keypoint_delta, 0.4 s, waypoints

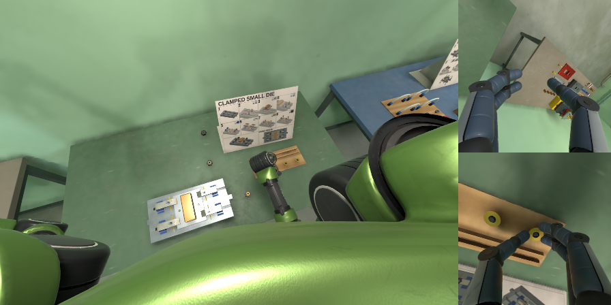R 180 828 296, 0 100 0, -72 0 -69, 15, tips 0 -16 144, 12 15 147, -12 16 146. L -795 372 -88, -33 92 -20, -60 -37 -71, 40, tips 0 29 146, 12 -28 147, -12 -28 147. Base. Camera 856, 0 90 43, 100 0 0

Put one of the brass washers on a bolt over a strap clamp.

R462440485488500492513501508t500507498i500493497m500494498 L500500500503502503497498497i500500500m500500500 B500500500
